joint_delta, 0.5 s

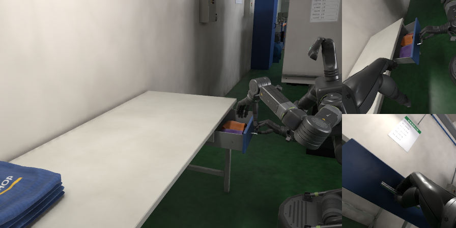R joints 45 42 -96 124 -71 -92 99, 442 -117 701, 88 -1 -47, 47 0 88, 0, tips 15 36 124, 21 51 124, 4 51 124, -13 52 122, -27 52 109. L joints 99 77 -61 120 107 -75 -10, 436 262 910, 1 0 -100, -58 82 0, 96, tips 15 12 123, 21 -106 124, 4 -106 126, -12 -107 122, -27 -103 103. Torso joints 128. Base. Camera 243 1595 1405, 39 -86 -33, -91 -41 -3

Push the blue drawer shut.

R533494537457548552529500t502520492i500495498m501499499r501495498l499500500 L499500499500500501500500t500500500i500499500m500500500r500501500l500500500 B500500500
